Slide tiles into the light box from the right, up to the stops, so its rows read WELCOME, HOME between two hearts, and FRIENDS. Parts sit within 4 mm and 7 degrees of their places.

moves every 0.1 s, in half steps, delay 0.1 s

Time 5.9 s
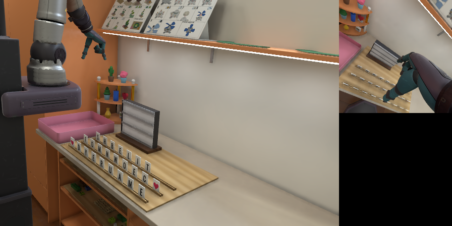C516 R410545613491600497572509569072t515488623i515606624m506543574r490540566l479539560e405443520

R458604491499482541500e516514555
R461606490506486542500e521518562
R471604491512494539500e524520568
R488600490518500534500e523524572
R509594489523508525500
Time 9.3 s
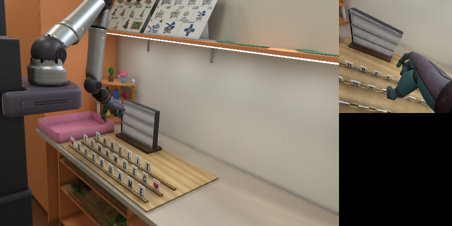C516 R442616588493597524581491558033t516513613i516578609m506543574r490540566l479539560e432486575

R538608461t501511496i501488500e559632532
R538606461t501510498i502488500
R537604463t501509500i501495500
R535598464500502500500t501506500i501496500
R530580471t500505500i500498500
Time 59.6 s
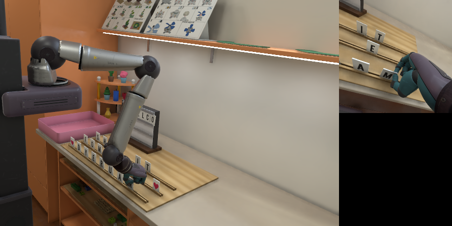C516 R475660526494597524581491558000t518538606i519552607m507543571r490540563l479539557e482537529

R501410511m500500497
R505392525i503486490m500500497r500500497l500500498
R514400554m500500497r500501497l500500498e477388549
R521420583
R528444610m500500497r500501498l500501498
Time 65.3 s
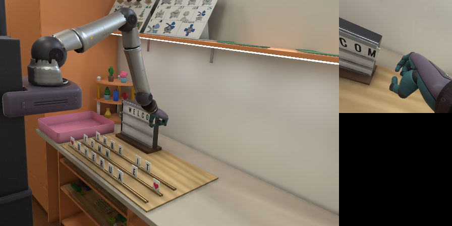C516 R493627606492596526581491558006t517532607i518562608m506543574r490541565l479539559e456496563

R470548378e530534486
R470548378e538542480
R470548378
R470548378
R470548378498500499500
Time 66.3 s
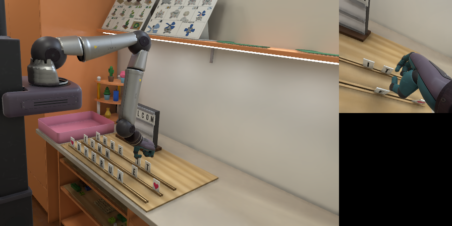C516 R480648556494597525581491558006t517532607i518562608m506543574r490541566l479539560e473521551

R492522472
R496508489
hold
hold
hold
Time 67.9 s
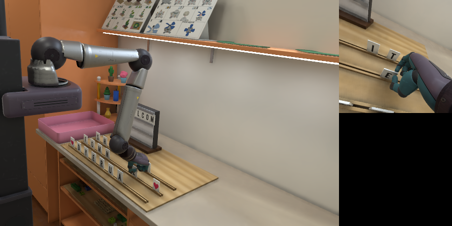C516 R476661554493597525581491558000t517536607i518558608m506543574r490541566l479539560e473534551

Ri501495500
Rt500501500i501494500
Rt500502500i500496499
Rt500499499i500499499
Rt501506496i501494496m500500499r500500499l500501499
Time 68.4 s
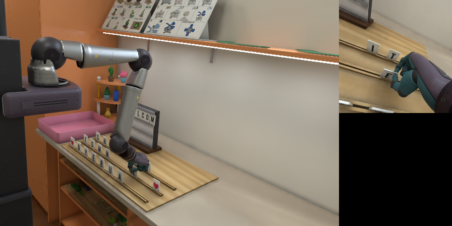C516 R476661554493597525581491558000t517537607i519553609m506543574r490541566l479539560e473534551

Rt502512492i503489492m500500497r500500497l501500497
R498494499t502516491i503486490l501500497
R498474499t502515491m500500497r500500497l501500497
R500446500t502516491i503485490m500500497r500500497l501500497
R502414507m500500497
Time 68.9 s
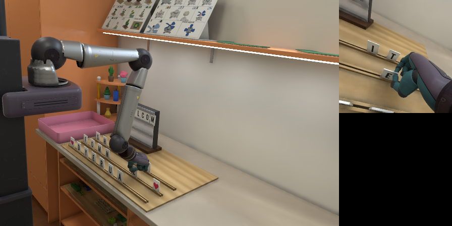C516 R476659554493597525581491558000t517538606i519552608m506543570r490541562l479539556e473530552

R507394519m500500497r500500497l500500498
R517396545
R527410573i503485489m500500497r500501497l500501498
R535432598
R540448610e452426535
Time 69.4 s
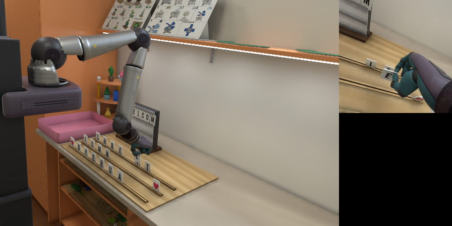C516 R480639563494597525581491558000t517538606i519552608m506543566r490541558l479540553e467507555

R542458614m500501498r499501499l500501499
R544460616
R542460614
R542460614m500501499r500501499l500501499
R542460614
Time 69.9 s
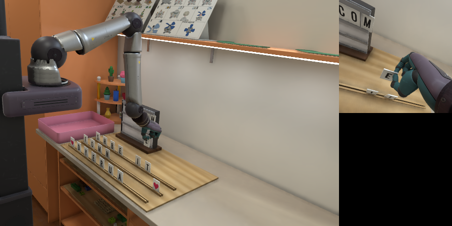C516 R489631587493597525581491558000t517538606i519552608m506544563r490542557l479541551e458497561

R544460616
R544460616
R542460611
R536466593
R527472573
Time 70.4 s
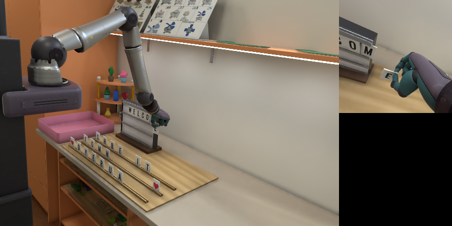C516 R498623612493597525581491558000t517538606i519552608m506545563r490543556l478542551e454494563

R516482543
hold
hold
hold
hold
hold
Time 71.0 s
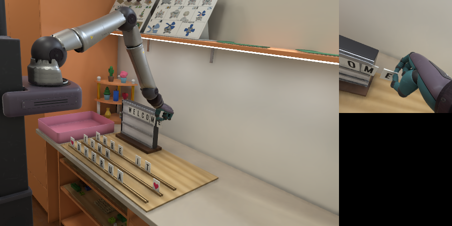C516 R501620620494597525581491558000t517538606i519552608m506545563r490543556l478542551e453494564

hold
R500500494
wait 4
R495498503502498501500
R489498509506498502500
R482498519
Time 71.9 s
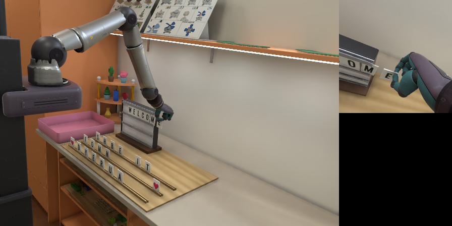C516 R500620621493596526581491558000t517538606i519552608m506545563r490543556l478542551e454494564

R476498522
R474498525
R472498526
R471498528
R469498531e463504531
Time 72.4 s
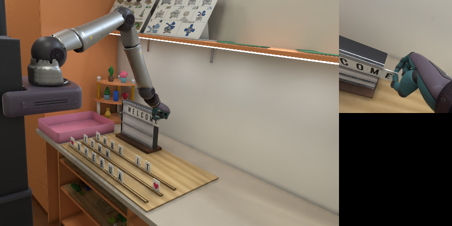C516 R495620626492596527581490558000t517538606i519552608m506545563r490543556l478542551e450495568

R471498528
R476498522
R486498514
hold
hold
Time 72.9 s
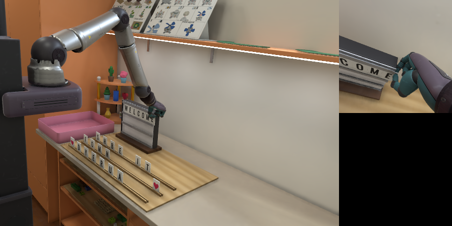C516 R490620631492596527581490558000t517538606i519552608m506545563r490543556l478542551e444495572

hold
Rt501508496i501492495
Rt500501500i500499500
Rt500498500i500502500
Rt500495500i500504500
Rt500491501i499511500m500500502r500499502l500499501
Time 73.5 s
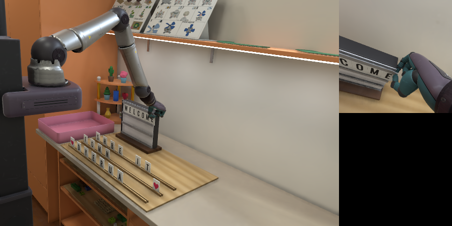C516 R490620631492596527581490558000t517537607i519553609m506545563r490543556l478542551e444495572

Ri499511499m500499506r500497503l501497503
Rt501498500i499508499r500498506l501498505
Rt501502499i500501499m500500506r500499504
R504500493502504501500i500498500m500500506r500500503l500500502
R509502486503512503500m500499505r500500502l500500502
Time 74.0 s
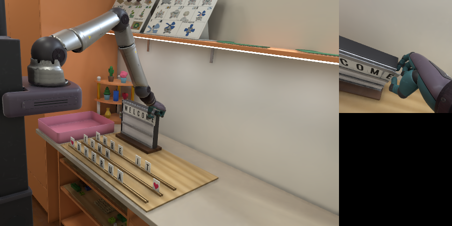C516 R490620631492596527581490558008t518531607i518564607m506544570r490540562l479539556e444495572

R515506479505520504500m500500502r500500502
R518508473508526506500m500500501r500500502
R521510476508528506500m500500501r500500502l500500502
R521512481508526506500r500500502
R518514491506522505500r500500502
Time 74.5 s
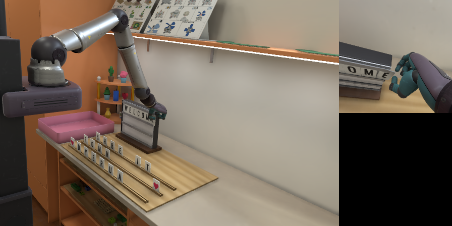C516 R494622628493594532589491544006t518532606i518562608m506544574r490540565l478539558e444497574

R510512501505518504500l501500501
R497508510503512503500
R480504520
R471500525
R469498524
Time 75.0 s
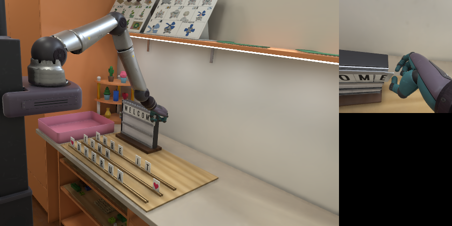C516 R494624630494593535593493535006t518532606i518562608m506543574r490540566l479539559e439500577

R479498516
hold
hold
hold
R484496476
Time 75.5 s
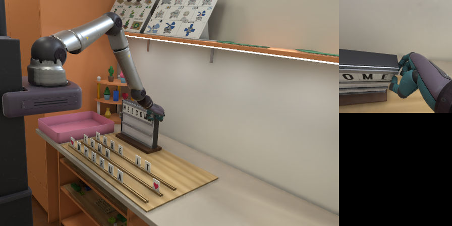C516 R491624633494593535593492535006t518532606i518562608m506543574r490540566l479539559e436500579

R469494450
R461498412500498500500
R471506389498496499500e525478477
R492518373498494499500e547492469
R512526368497492497500e562506464
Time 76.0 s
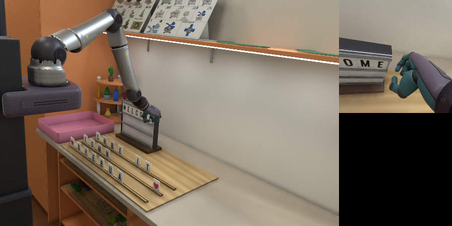C516 R485624618495594535593492536006t518532606i518562608m506543574r490540566l479539559e439496576

R523532368497490497500e576518457
R529532367496490499500e577524452
R529532367496490499500e575530451
R529532367496490499500e572534449
R529534370497490497500e571538447
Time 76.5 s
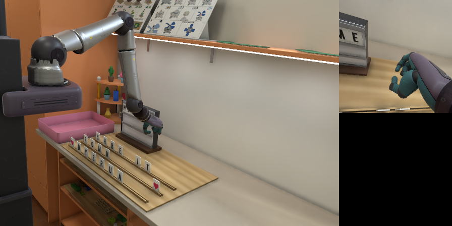C516 R490631591494595532590492542006t518532606i518562608m506543574r490540566l479539559e455501566

R529534370497490497500e568542445
R529532370497490497500e565544442
R527532369497490497500e560546441
R529532370497490497500
R529534370497490497500
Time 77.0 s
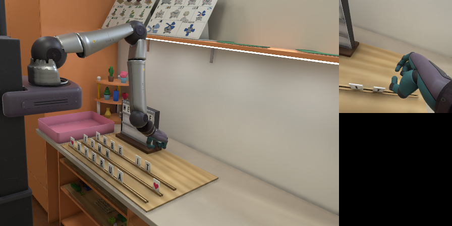C516 R497638563494596529586491549006t518532606i518562608m506543574r490540566l479539559e469510554

R529534370497490497500
R528534371495490496500
R528536371495490496500
R525538377497490497500e535564430
R521540395
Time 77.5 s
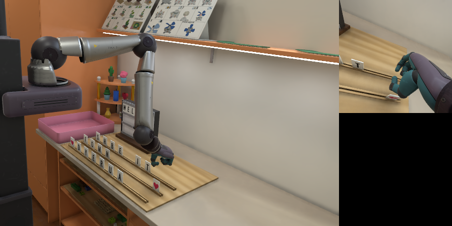C516 R503646535494596525582491556006t518532606i518562608m506543574r490540566l479539559e479522538

R515538421
R508526454
R504514480498500499500
hold
hold
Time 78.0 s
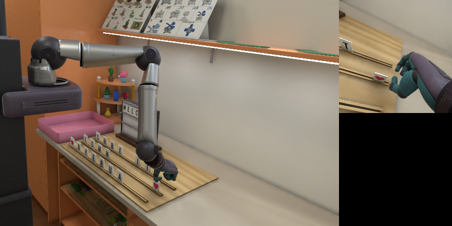C516 R506652522493597525581491558006t518532606i518562608m506543574r490540566l479539559e482529531

hold
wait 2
R497498500
R497496503
hold
hold
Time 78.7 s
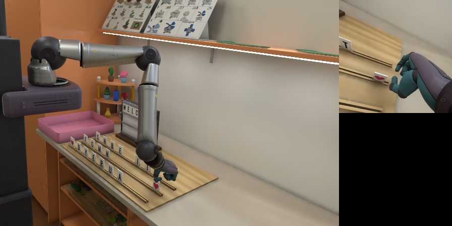C516 R506652523493597525581491558006t518532606i518562608m506543574r490540566l479539559e482529532

hold
R489516509
R480534517
R478550520
R481550516
R489536509
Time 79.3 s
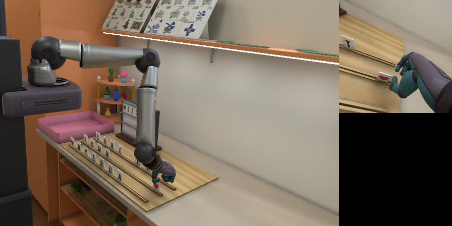C516 R504658525493597525581491558006t518532606i518562608m506543574r490540566l479539559e481534532

hold
hold
Rt499504500i500495500
hold
Rt500504500i501495500
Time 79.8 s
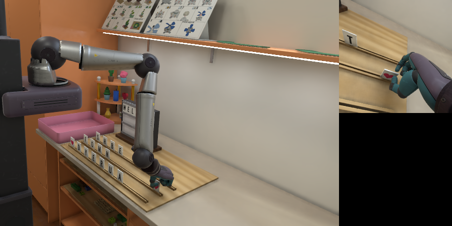C516 R503661526493597525581491558003t517534606i518560608m506543574r490540566l479539559e481536532

Ri500495500
Ri500495500
Rt500501500i501495500
Rt500502500
Rt500498500i500499500
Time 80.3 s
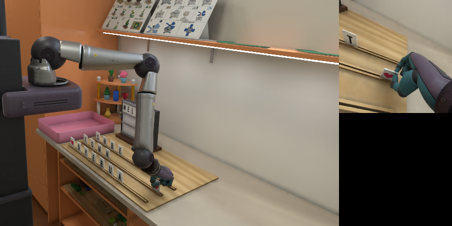C516 R503661526493597525581491558000t518537606i519553608m506543574r490540566l479539559e481536532

Rt501504497i501495496m500500499r500500499l500500499
Rt501511493i502489492m500500497r500500497l500500497
R498494499t502515491i503486490
R498470499m500500497r500500497l501500497
R499438502t502516491i503486491m500500497r500500497l501501498
